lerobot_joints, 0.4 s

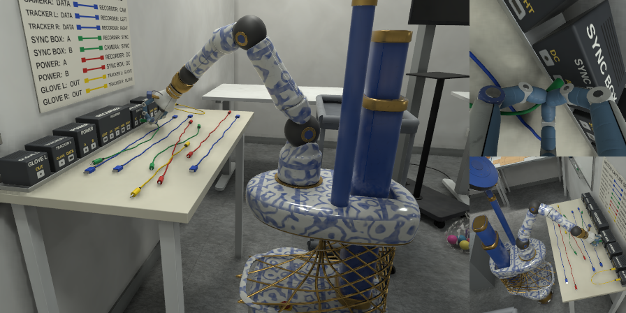R joints -23 27 -51 106 78 33 -18, 645 -122 832, 70 2 -71, 37 -86 34, 1, tips 0 -9 133, 5 3 130, -8 6 133. Torso joints 301. Base. Camera 74 1070 1156, 18 -92 -35, -98 -19 1
{"j1.pos": -23.2, "j2.pos": 26.6, "j3.pos": -51.1, "j4.pos": 106.4, "j5.pos": 77.7, "j6.pos": 33.3, "j7.pos": -18.3, "grip.pos": 1, "thumb_x.pos": 0.0, "thumb_y.pos": -9.5, "thumb_z.pos": 132.6, "index_x.pos": 4.7, "index_y.pos": 2.7, "index_z.pos": 130.4, "middle_x.pos": -8.4, "middle_y.pos": 5.8, "middle_z.pos": 133.0, "t1.pos": 301.1, "forward.pos": 0.0, "left.pos": 0.0, "turn_left.pos": 0.0}

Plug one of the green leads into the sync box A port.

{"j1.pos": -23.4, "j2.pos": 26.3, "j3.pos": -51.2, "j4.pos": 106.7, "j5.pos": 77.5, "j6.pos": 33.3, "j7.pos": -18.3, "grip.pos": 6, "thumb_x.pos": 0.0, "thumb_y.pos": -14.4, "thumb_z.pos": 132.6, "index_x.pos": 12.3, "index_y.pos": 7.3, "index_z.pos": 132.5, "middle_x.pos": -12.3, "middle_y.pos": 7.3, "middle_z.pos": 132.4, "t1.pos": 301.1, "forward.pos": -0.1, "left.pos": 0.0, "turn_left.pos": 0.0}
